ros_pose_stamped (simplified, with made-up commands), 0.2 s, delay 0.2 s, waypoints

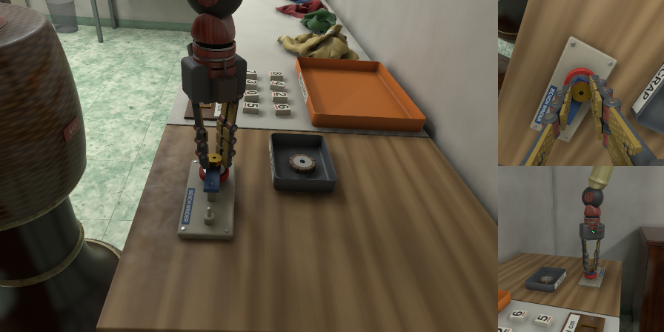R 493 -63 829, 0 0 -100, 84 54 0, 26. Camera 561 -575 1204, 0 79 -61, 100 5 6
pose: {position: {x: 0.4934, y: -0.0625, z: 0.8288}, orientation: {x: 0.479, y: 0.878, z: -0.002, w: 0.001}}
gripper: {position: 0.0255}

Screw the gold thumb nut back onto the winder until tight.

pose: {position: {x: 0.4927, y: -0.0618, z: 0.8287}, orientation: {x: 0.680, y: 0.733, z: -0.003, w: -0.005}}
gripper: {position: 0.0129}
